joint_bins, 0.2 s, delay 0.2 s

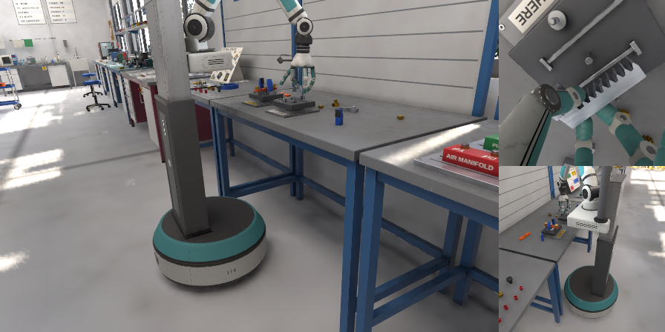R joints 36 30 117 -5 37 -31, 414 -277 927, -8 0 -100, 100 -3 -8, 24, tips 0 -8 147, 112 -37 129, 10 22 150, -14 24 148, -61 -20 148. Torso joints 741. Base. Camera -427 -1573 1150, 37 86 -35, 90 -42 -6

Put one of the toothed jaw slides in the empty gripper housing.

133 128 130 138 124 116 15 128 128 128 128 128 128 128 128 128 128 128 128 128 128 128 128 128 128 128
